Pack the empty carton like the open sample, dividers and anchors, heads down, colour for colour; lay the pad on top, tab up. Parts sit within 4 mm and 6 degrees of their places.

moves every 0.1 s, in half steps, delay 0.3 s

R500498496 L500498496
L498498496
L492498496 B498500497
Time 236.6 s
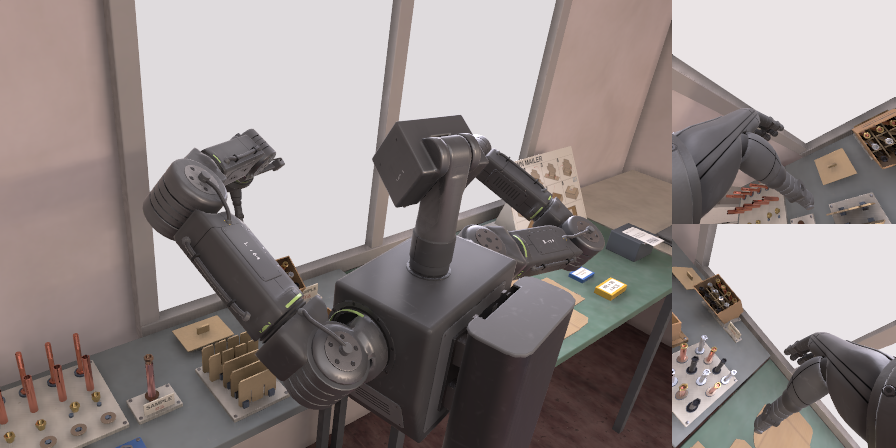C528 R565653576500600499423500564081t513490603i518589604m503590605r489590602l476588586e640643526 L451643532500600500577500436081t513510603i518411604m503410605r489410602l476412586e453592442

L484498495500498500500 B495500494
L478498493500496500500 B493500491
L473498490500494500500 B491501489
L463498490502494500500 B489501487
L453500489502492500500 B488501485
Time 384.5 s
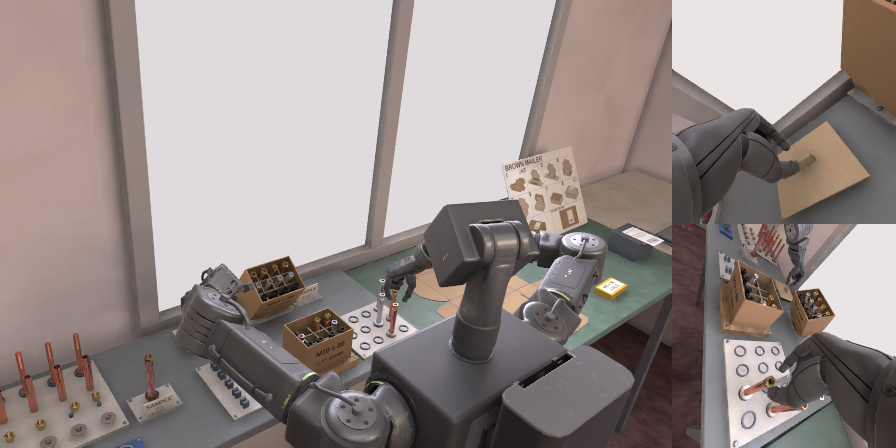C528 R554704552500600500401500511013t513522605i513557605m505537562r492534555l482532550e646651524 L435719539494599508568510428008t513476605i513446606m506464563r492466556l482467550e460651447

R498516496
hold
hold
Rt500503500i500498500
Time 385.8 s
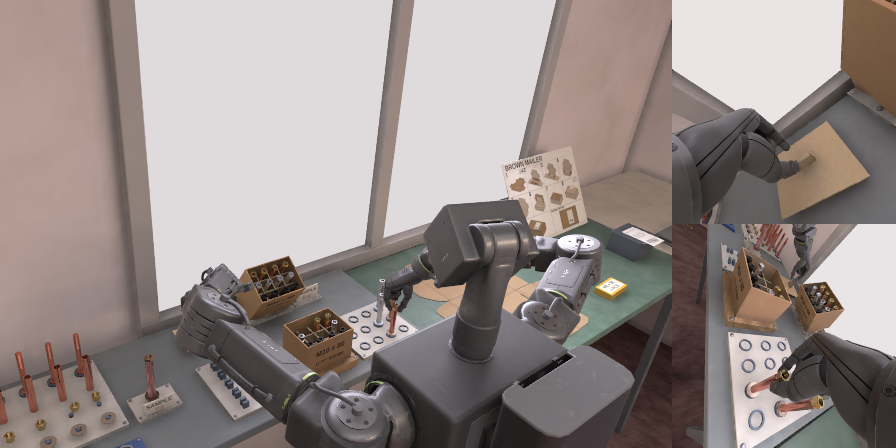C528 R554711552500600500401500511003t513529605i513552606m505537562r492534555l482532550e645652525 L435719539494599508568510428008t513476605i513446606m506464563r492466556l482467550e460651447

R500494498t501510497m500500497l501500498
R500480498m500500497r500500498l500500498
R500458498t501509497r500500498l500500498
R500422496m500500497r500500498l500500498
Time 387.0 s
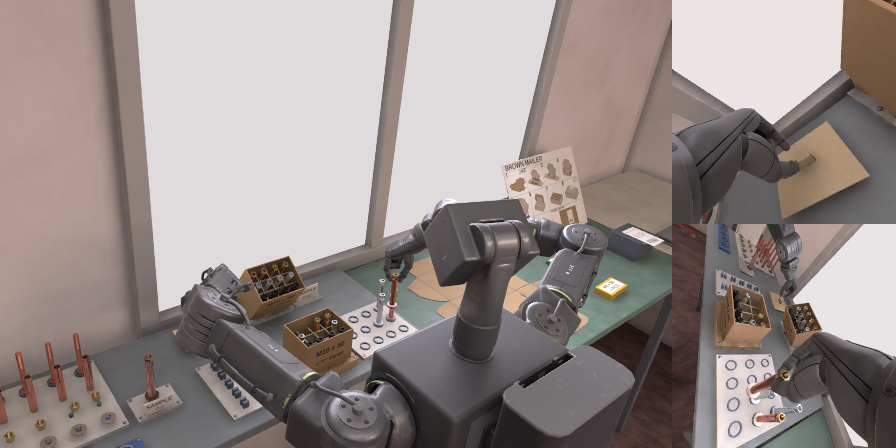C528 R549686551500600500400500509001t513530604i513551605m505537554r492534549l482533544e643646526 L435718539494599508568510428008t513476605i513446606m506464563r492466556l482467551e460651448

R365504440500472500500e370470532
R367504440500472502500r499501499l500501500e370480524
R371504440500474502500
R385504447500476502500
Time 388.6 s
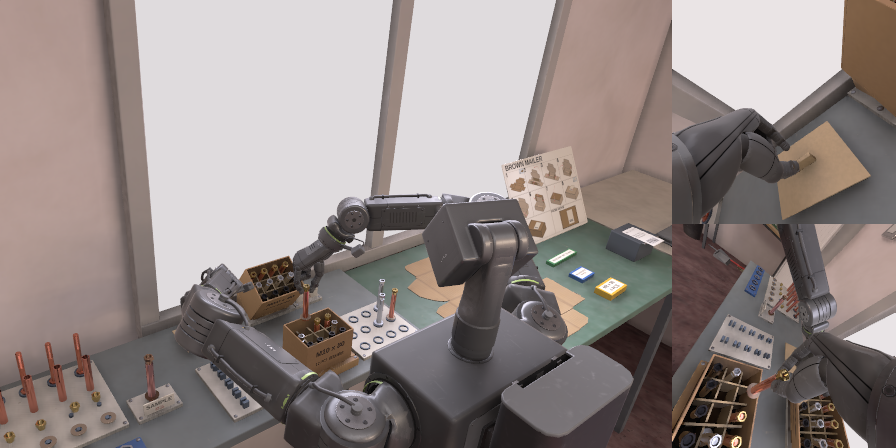C528 R498685528501600501404501472002t513530604i513551605m505538552r491536547l482535543e594637536 L435719539494599508568510428008t513476605i513446606m506464563r492466556l482467550e460651447

R500544502e492518503
R498544502e492518503
R498540500e492520503
R500532498e492518503
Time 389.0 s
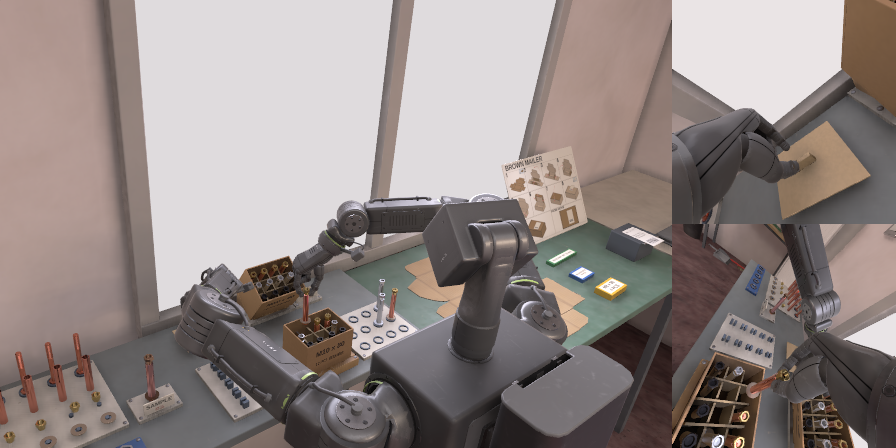C528 R498688528501600500404501472002t513530604i513551605m505538552r491536547l482535543e594638536 L435719539494599508568510428008t513476605i513446606m506464563r492466556l482467550e460651447

R502524498e494512502
hold
hold
hold
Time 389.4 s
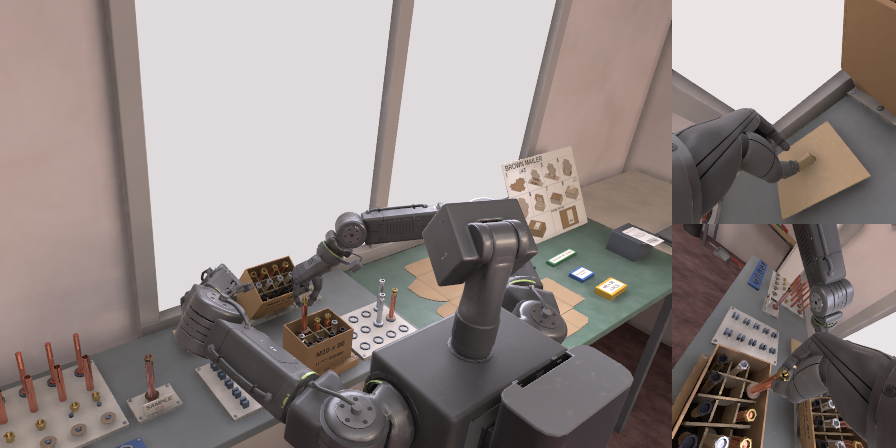C528 R498695529501600500404501472002t513530604i513551605m505538552r491536547l482535543e593641537 L435719539494599508568510428008t513476605i513446606m506464563r492466556l482467550e460651447

hold
R502508498498500502500
R502522498
R504544500496500504500
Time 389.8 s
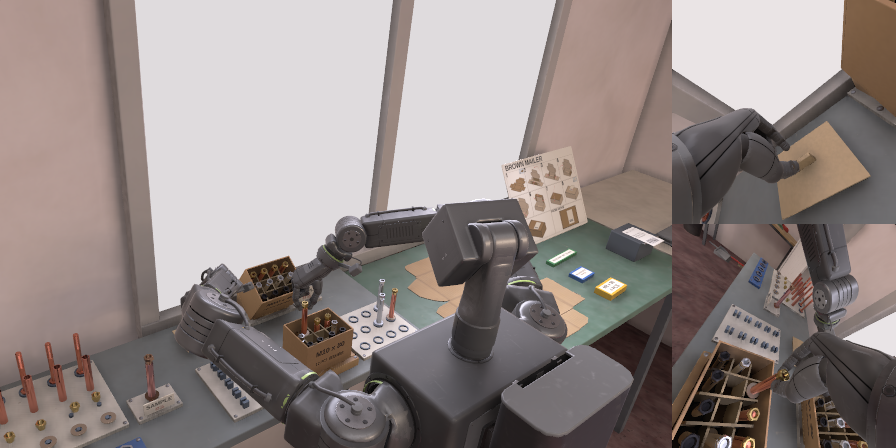C528 R498697529501600501404501472002t513530604i513551605m505538552r491536547l482535543e593641537 L435719539494599508568510428008t513476605i513446606m506464563r492466556l482467550e460651447

R504558500496500504500
R504562500
R502556498
R502542498e490520501
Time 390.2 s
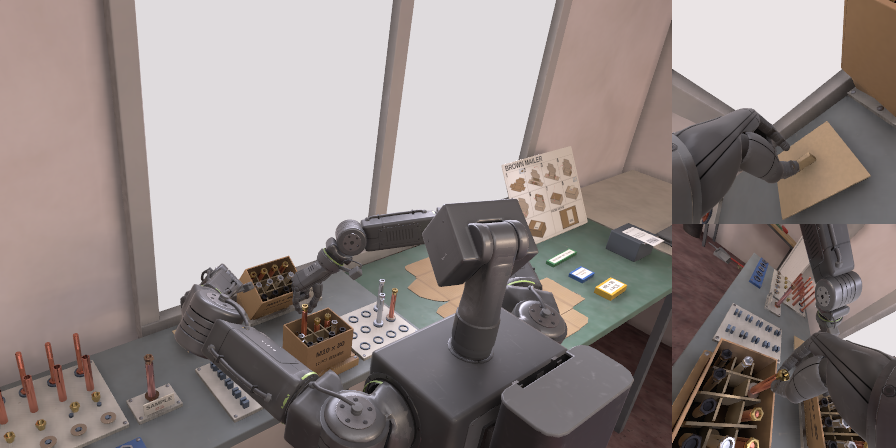C528 R498700529500600499404499472002t513530604i513551605m505538552r491536547l482535543e593643537 L435719539494599508568510428008t513476605i513446606m506464563r492466556l482467550e460651447

R500528496t500506498i501493498e494508500
R502514498t500502499i500498499
Rt500499500i500501500
Rt500499500i500501500
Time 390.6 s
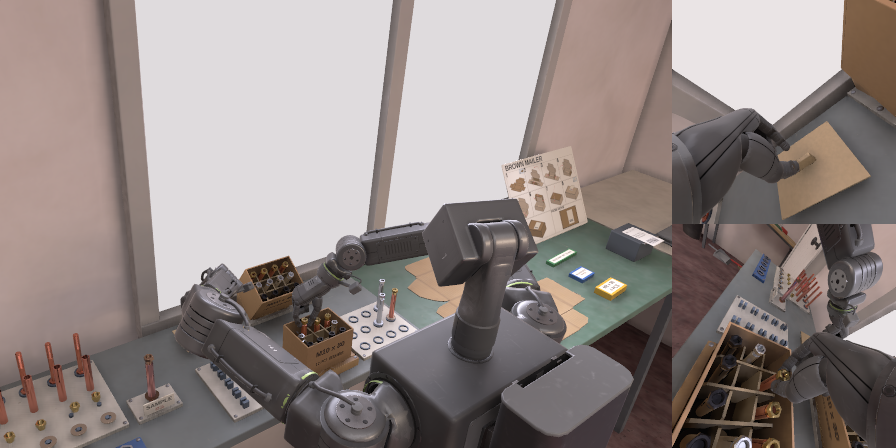C528 R498710529498600498404498472002t513530604i513551605m505538552r491536547l482535543e593649538 L435719539494599508568510428008t513476605i513446606m506464563r492466556l482467550e460651447

Rt500498500i500502500
hold
R500496496
R500484498t500498500m500500501r500500501l500500501
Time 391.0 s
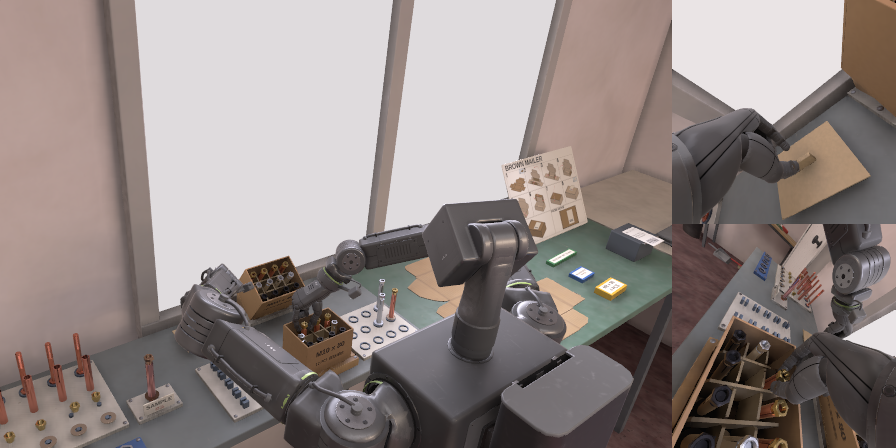C528 R498712529498600498404498472004t513529604i513553605m505538552r491536547l482535543e592649538 L435719539494599508568510428008t513476605i513446606m506464563r492466556l482467551e460651447

R500468498t500499500
R502450498t500498500m500500502r500499503
R506438500t500496500i499502500l500500501
R521438511500504500500t500496500i500502500m500498504r500498503l501498503
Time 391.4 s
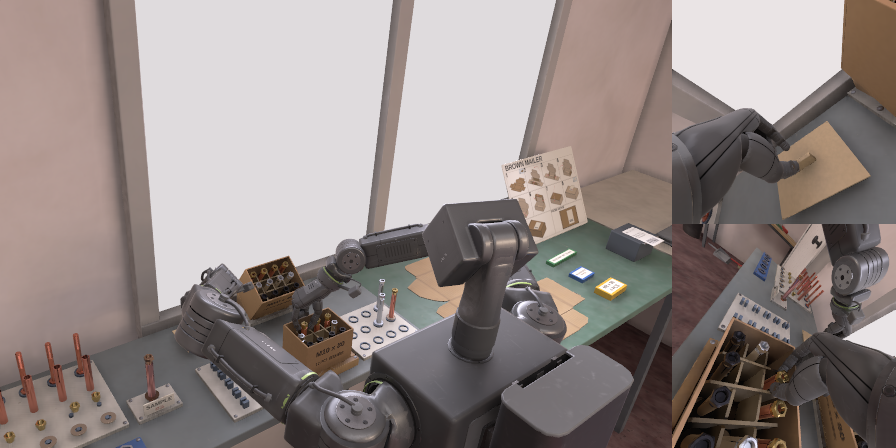C528 R498711529498600498404498472007t513527604i513554605m505538553r491535548l481535543e592649538 L435719539494599508568510428008t513476605i513446606m506464563r492466556l482467550e460651447

R540446527500508500500t500497500i500502500m500499503r500498503
R567462544500514500500t500498500m500498504l500499502e566484500
R588476562500520498500m500499503r500500502l500500501e584488497
R604488571500524498500m500499503l500500501e597496494
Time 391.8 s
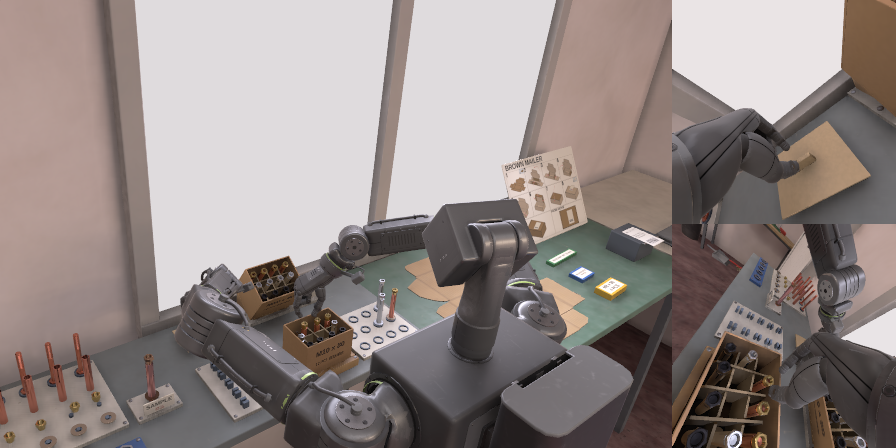C528 R500702530498600498404498473011t512523604i513556605m505537556r491534551l482534546e595645538 L435719539494599508568510428008t513476605i513446606m506464563r492466556l482467550e460651447

R608492573500524498500m500500502r500500501l500500501e597506490
R610494573502524498500m500500502r500500502l500500501e595510486
R610494573502524498500l501500501e589512481
R610496575502524498500m500501501r500501501l501500501e588516477
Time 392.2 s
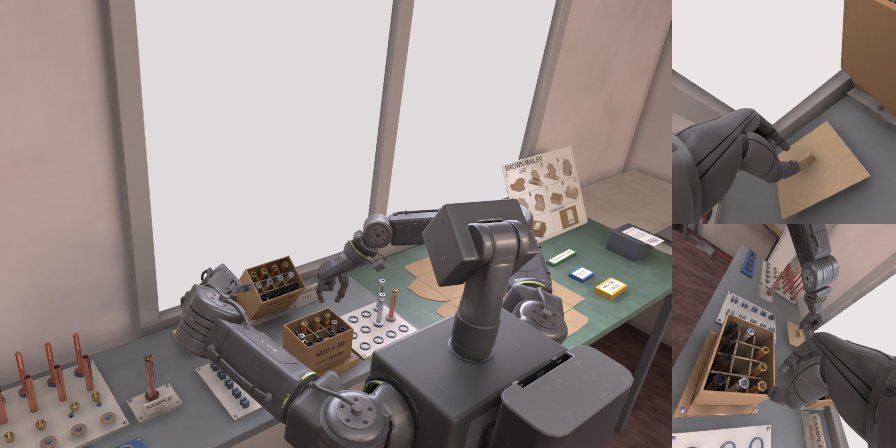C528 R514698541498600498401498484012t512522604i513557605m505535560r491533553l482533548e608643537 L435719539494599508568510428008t513476605i513446606m506464563r492466556l482467550e460651447

R608498573502524498500m500501501r500501501l500500501e576514477
R606502573500522496500l500500501
R602506568500520496500m500501501
R590514562500516498500
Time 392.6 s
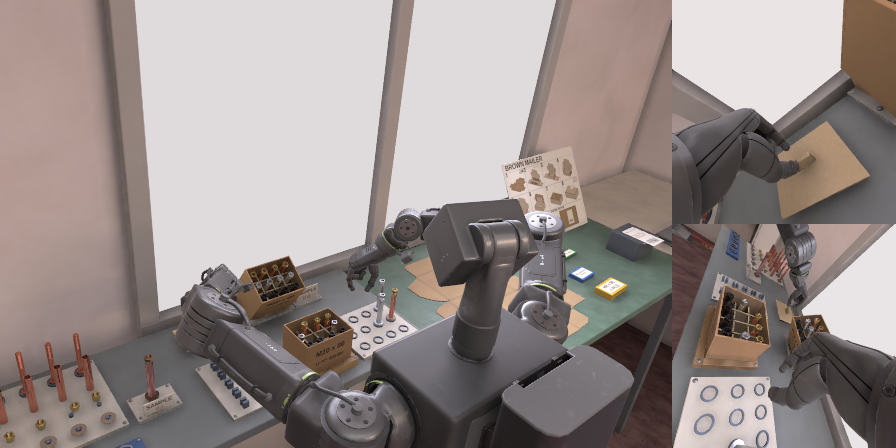C528 R532697553498600499400498498012t512522604i513557605m505536561r491533555l482533549e625645534 L435719539494599508568510428008t513476605i513446606m506464563r492466556l482467550e460651447

R573518549502512498500
R552520533
R533516520502504498500
R517510509
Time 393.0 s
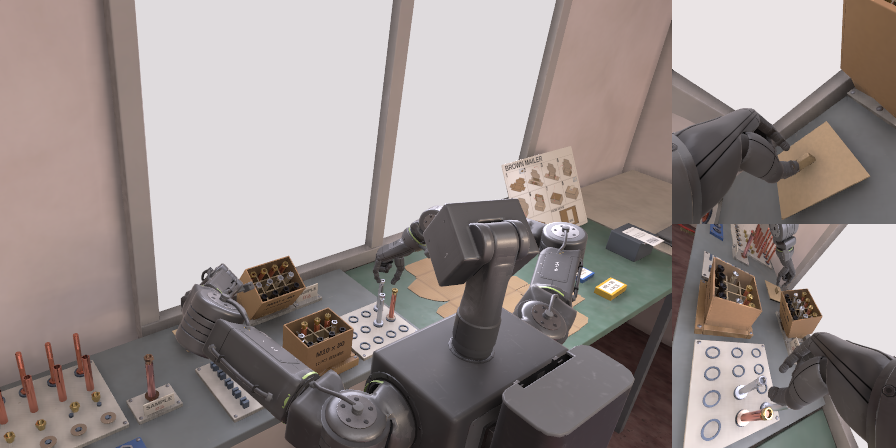C528 R549699565499600499400499509013t512522604i513557605m506536562r491534556l482533550e636648530 L435719539494599508568510428008t513476605i513446606m506464563r492466556l482467550e460651447

hold
hold
R500498498500500500500
hold
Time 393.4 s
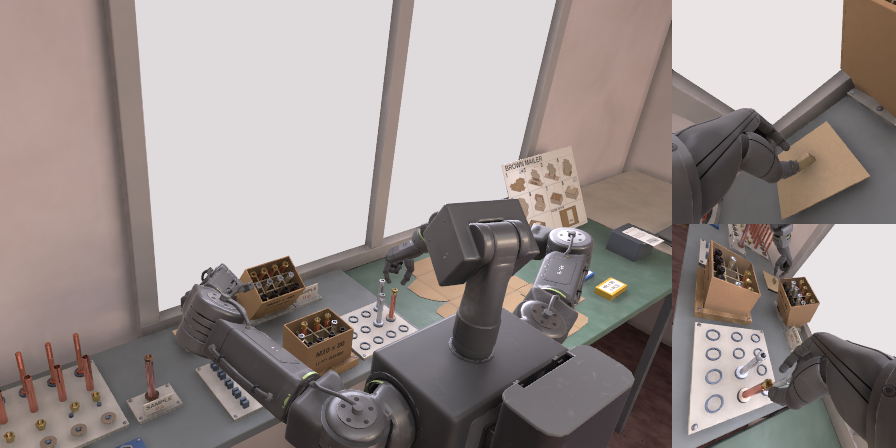C528 R554701569500600500401500512013t512522604i513557605m506537562r491534556l482533550e640650528 L435719539494599508568510428008t513476605i513446606m506464563r492466556l482467550e460651447

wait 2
R498508496
R498520496
R498534496
R498540496
R498538496
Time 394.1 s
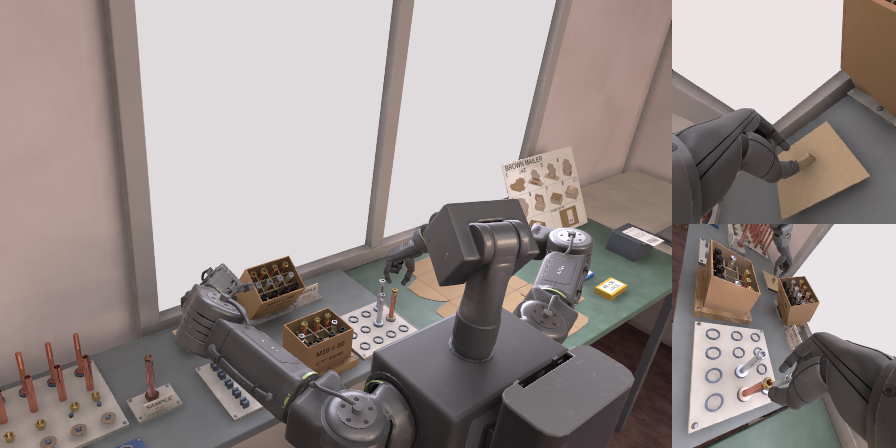C528 R554702569500600500401500512013t512522604i513557605m506537562r491534556l482533550e640650528 L435719539494599508568510428008t513476605i513446606m506464563r492466556l482467550e460651447

R498528496
R500516496
hold
hold
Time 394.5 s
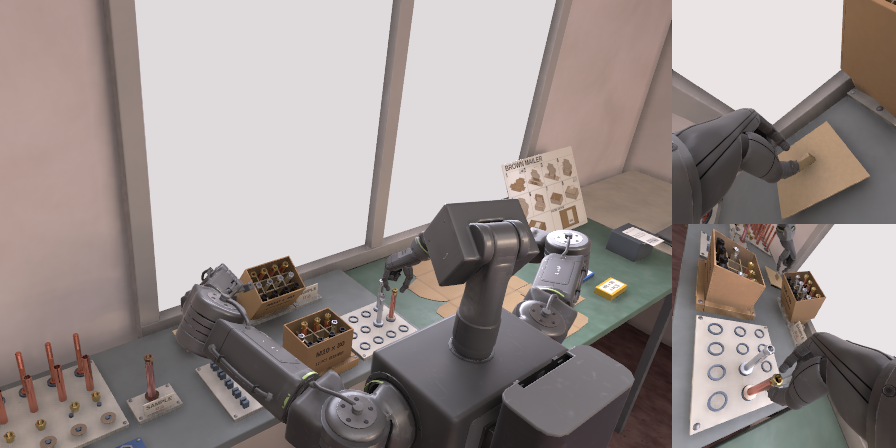C528 R554708569500600500401500512013t512522604i513557605m506537562r491534556l482533550e639652529 L435719539494599508568510428008t513476605i513446606m506464563r492466556l482467550e460651448

Rt500502500i500498500
Rt500504500i500496500
Rt500504500
Rt500504500i500496500
Rt500504500i500496500
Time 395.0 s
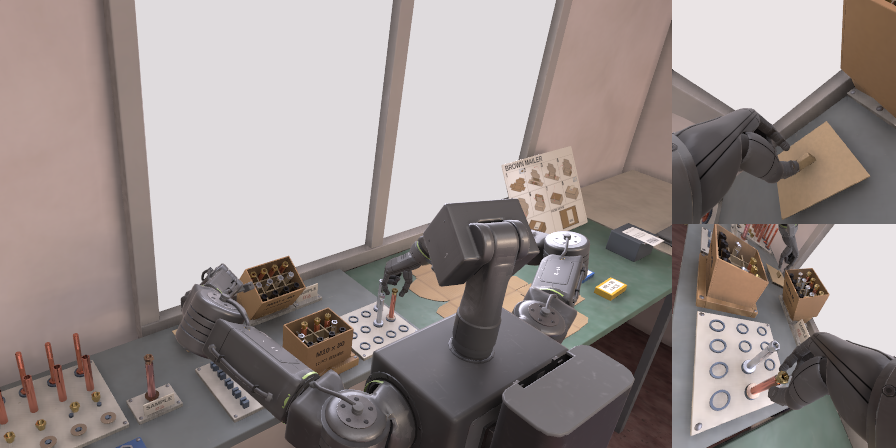C528 R554710569500600500401500512012t512522604i513557605m506537562r491534556l482533550e639653529 L435719539494599508568510428008t513476605i513446606m506464563r492466556l482467550e460651447

Ri500496500
Rt500504500i501495500
Rt500502499i500498499
Rt501506498i501494498m500500498r500500498l500500499
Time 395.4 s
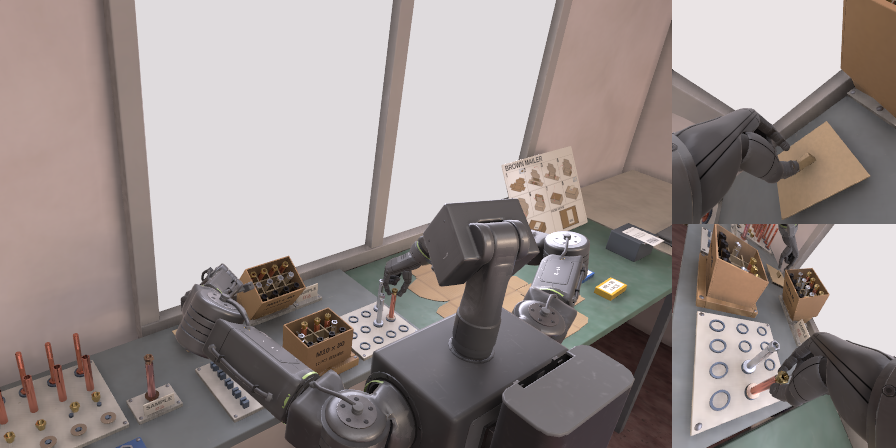C528 R554710569500600500401500512005t513527604i513552605m506537562r491534556l482533550e639653529 L435719539494599508568510428008t513476605i513446606m506464563r492466556l482467550e460651447

Rt501509497i501491497m500500497l501500498
R498496498r500500497
R498482498t501509497m500500497l501500498
R498464498r500500498l500500498e498486500
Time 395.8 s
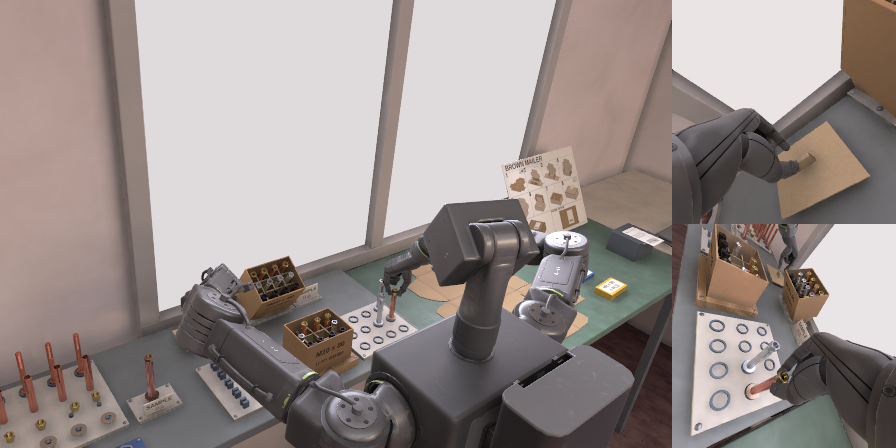C528 R554710569500600500401500512003t513528604i513550605m506537562r491534555l482533549e639653529 L435719539494599508568510428008t513476605i513446606m506464563r492466556l482467550e460651447

R500430496m500500497r500500498l500500498e500476498
R498400496r500500498l500500498
R491382489
R479382483m500500498r500500498l500501498
